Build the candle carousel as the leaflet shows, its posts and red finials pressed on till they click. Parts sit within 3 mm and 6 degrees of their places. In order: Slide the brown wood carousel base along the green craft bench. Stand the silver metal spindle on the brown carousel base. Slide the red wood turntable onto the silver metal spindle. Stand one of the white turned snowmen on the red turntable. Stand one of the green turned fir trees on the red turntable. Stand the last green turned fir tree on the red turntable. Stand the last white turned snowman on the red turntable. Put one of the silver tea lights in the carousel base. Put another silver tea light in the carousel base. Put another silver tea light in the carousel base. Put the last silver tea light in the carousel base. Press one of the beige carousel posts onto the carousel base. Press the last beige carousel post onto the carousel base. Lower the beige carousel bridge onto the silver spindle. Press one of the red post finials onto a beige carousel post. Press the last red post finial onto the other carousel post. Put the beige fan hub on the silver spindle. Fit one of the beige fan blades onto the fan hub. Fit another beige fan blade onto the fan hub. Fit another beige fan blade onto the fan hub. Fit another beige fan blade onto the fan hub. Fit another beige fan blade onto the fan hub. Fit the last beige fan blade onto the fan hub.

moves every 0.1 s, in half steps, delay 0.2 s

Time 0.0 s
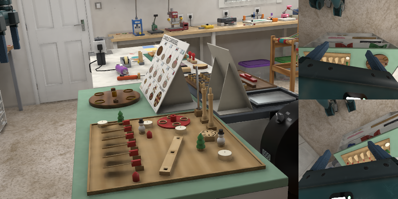C517 R398537459500600500503500600110e397513390 L384535521501600500504500600109e329494571

hold
B501501500
B503504501
B505509503
B508513505
B511517506
B514521507
B516525508
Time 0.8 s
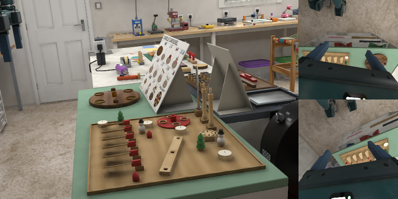C517 R401537464500600500502500600110e401513396 L386535526501600500502500600109e331494576

B517528509
B519531510
B521533511
B522535512
B523537513
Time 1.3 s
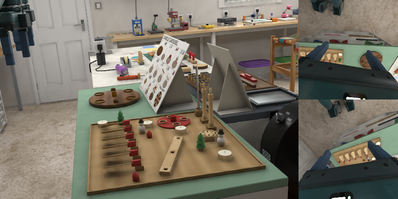C517 R410537481500600500499500600110e413513414 L393535543501600500499500600109e336494592

B524538513
B524538513
B524538512
B524538512
B523537512
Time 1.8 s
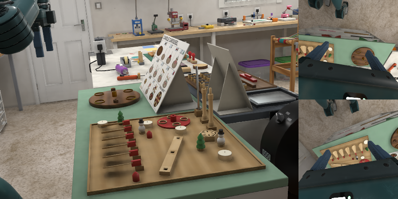C517 R421537506500600500494500600110e427513439 L402535567501600500494500600109e343494613

B522535512
B521533512
B520531511
B518529509
B516525508
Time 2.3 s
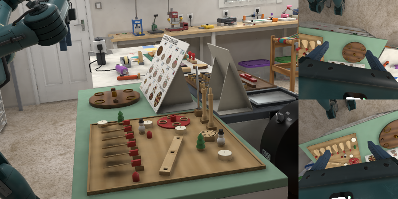C517 R431537529500600500490500599110e440513463 L409535589501600500490500599109e347494633

B513522507
B511518506
B509514505
B507509504
B503505502
